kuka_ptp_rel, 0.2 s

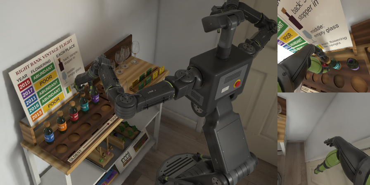R joints 102 78 -61 129 -96 105 -119, 365 -330 331, 0 0 -100, 96 -27 0, 96, tips 15 -12 123, 21 106 124, 4 106 125, -13 107 122, -28 104 102. L joints 99 91 -94 107 57 -77 64, 427 548 179, 1 2 -100, -69 -72 -2, 27, tips 14 -19 126, 24 -61 126, 7 -61 125, -10 -40 66, -22 -39 59. Torso joints 431. Base. Camera -748 1101 1256, 60 -47 -65, -59 -81 4

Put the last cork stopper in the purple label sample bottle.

R: PTP_REL {A1 -0.01, A2 -0.09, A3 -0.02, A4 -0.01, A5 -0.04, A6 0.03, A7 0.05}
L: PTP_REL {A1 0.36, A2 0.01, A3 0.96, A4 2.83, A5 0.04, A6 -2.92, A7 2.12}
L: GRIP(29.2)
L: SET_thumb({thumb_x 1.2, thumb_y 0.9, thumb_z -1.4})
L: SET_index({index_x 0.4, index_y -8.8, index_z 0.1})
L: SET_middle({middle_x 0.0, middle_y -8.6, middle_z 0.1})
